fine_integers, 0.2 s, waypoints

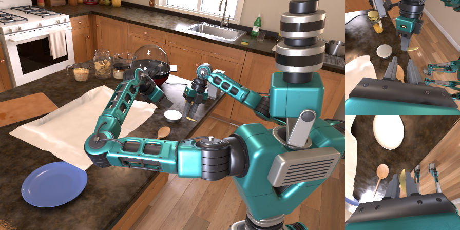R 519 102 84, -8 25 -96, -4 -97 -25, 20. L 491 216 174, 26 -70 -66, -96 -26 -9, 29. Camera -408 508 700, 80 -29 -53, -28 -96 9
51914,10194,8376,-28833,386,1188,2018,49118,21623,17360,19815,-15731,9684,2870

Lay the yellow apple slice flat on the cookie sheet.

51660,10132,8869,-28614,2631,1811,1967,49112,21608,17343,19813,-15733,9682,2870
